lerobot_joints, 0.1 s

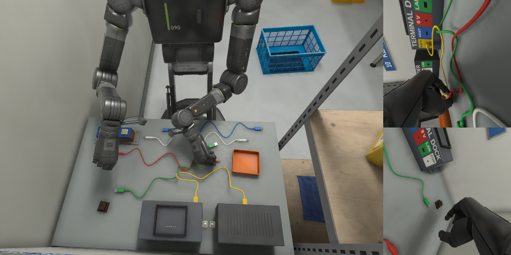R joints 31 25 -22 104 3 -90 1, 534 -300 125, 8 -49 -87, 99 16 0, 15, tips 15 26 125, 15 68 126, 6 43 74, -10 40 66, -21 39 59. L joints 27 -2 -48 81 -40 -93 23, 494 99 12, 9 73 -68, -100 7 -5, 0, tips 14 -39 124, 15 -60 127, 6 -44 71, -10 -41 64, -21 -39 57. Torso joints 376. Base. Camera 802 29 901, -46 -2 -89, 0 100 -3
{"right_j1.pos": 31.0, "right_j2.pos": 25.4, "right_j3.pos": -22.0, "right_j4.pos": 104.2, "right_j5.pos": 2.5, "right_j6.pos": -90.0, "right_j7.pos": 0.6, "right_grip.pos": 15, "right_thumb_x.pos": 15.2, "right_thumb_y.pos": 25.8, "right_thumb_z.pos": 124.8, "right_index_x.pos": 14.9, "right_index_y.pos": 67.7, "right_index_z.pos": 125.5, "right_middle_x.pos": 6.1, "right_middle_y.pos": 43.4, "right_middle_z.pos": 74.3, "right_ring_x.pos": -10.1, "right_ring_y.pos": 40.1, "right_ring_z.pos": 66.0, "right_little_x.pos": -21.3, "right_little_y.pos": 38.9, "right_little_z.pos": 59.5, "left_j1.pos": 26.6, "left_j2.pos": -1.5, "left_j3.pos": -48.4, "left_j4.pos": 80.5, "left_j5.pos": -40.4, "left_j6.pos": -92.6, "left_j7.pos": 22.6, "left_grip.pos": 0, "left_thumb_x.pos": 14.2, "left_thumb_y.pos": -38.6, "left_thumb_z.pos": 123.7, "left_index_x.pos": 15.3, "left_index_y.pos": -59.9, "left_index_z.pos": 126.9, "left_middle_x.pos": 6.3, "left_middle_y.pos": -43.5, "left_middle_z.pos": 71.4, "left_ring_x.pos": -9.6, "left_ring_y.pos": -40.6, "left_ring_z.pos": 63.6, "left_little_x.pos": -21.1, "left_little_y.pos": -39.5, "left_little_z.pos": 57.5, "t1.pos": 376.2, "forward.pos": 0.0, "left.pos": 0.0, "turn_left.pos": 0.0}

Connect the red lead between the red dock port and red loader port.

{"right_j1.pos": 31.0, "right_j2.pos": 25.4, "right_j3.pos": -22.0, "right_j4.pos": 104.2, "right_j5.pos": 2.5, "right_j6.pos": -90.1, "right_j7.pos": 0.6, "right_grip.pos": 16, "right_thumb_x.pos": 14.8, "right_thumb_y.pos": 25.2, "right_thumb_z.pos": 124.8, "right_index_x.pos": 15.2, "right_index_y.pos": 67.7, "right_index_z.pos": 125.5, "right_middle_x.pos": 6.0, "right_middle_y.pos": 43.3, "right_middle_z.pos": 74.3, "right_ring_x.pos": -10.2, "right_ring_y.pos": 40.1, "right_ring_z.pos": 66.2, "right_little_x.pos": -20.9, "right_little_y.pos": 38.9, "right_little_z.pos": 59.5, "left_j1.pos": 26.5, "left_j2.pos": -1.4, "left_j3.pos": -48.1, "left_j4.pos": 81.7, "left_j5.pos": -39.9, "left_j6.pos": -93.7, "left_j7.pos": 21.5, "left_grip.pos": 0, "left_thumb_x.pos": 15.4, "left_thumb_y.pos": -44.5, "left_thumb_z.pos": 122.5, "left_index_x.pos": 17.2, "left_index_y.pos": -47.1, "left_index_z.pos": 123.3, "left_middle_x.pos": 6.3, "left_middle_y.pos": -43.5, "left_middle_z.pos": 69.2, "left_ring_x.pos": -9.7, "left_ring_y.pos": -40.6, "left_ring_z.pos": 61.3, "left_little_x.pos": -20.6, "left_little_y.pos": -39.5, "left_little_z.pos": 55.5, "t1.pos": 376.0, "forward.pos": 0.1, "left.pos": 0.0, "turn_left.pos": 0.0}
